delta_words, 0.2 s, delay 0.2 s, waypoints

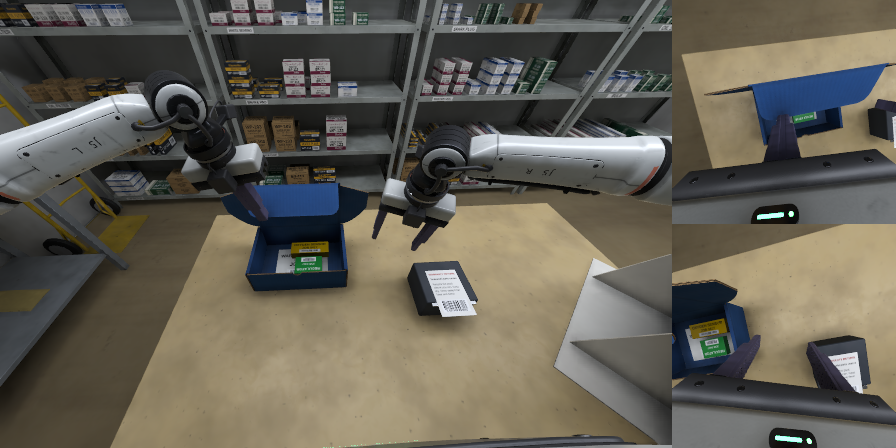R 144 415 356, -6 98 20, 95 12 -28, 86. L -169 350 374, 17 97 19, 98 -17 2, 0. Base. Camera 558, 0 72 70, 100 0 0

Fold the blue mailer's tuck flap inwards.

R left 3 up 14 away 20 close 40 L left 11 up 3 near 37 tipaway 0 open 1 B499500500
